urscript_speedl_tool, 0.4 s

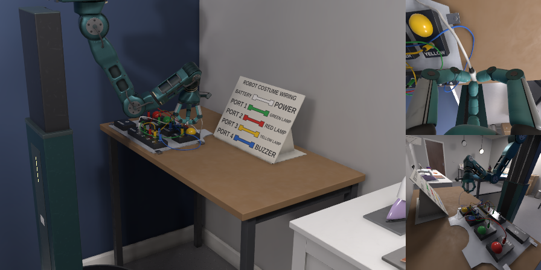R -63 703 2175, -9 99 -6, -2 -6 -100, 11, tips 0 -15 135, 13 7 136, -11 6 135. Base. Camera 825, 0 33 94, 100 0 0

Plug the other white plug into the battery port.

speedl(in_tool([-0.109, -0.224, -0.040, 0.09, 0.18, -0.01]), a=5)
rq_move(255)
set_thumb([0.000, 0.000, 0.000])
set_index([-0.002, -0.002, -0.001])
set_middle([-0.002, 0.000, 0.000])
set_base([0.000, 0.000, 0.000])
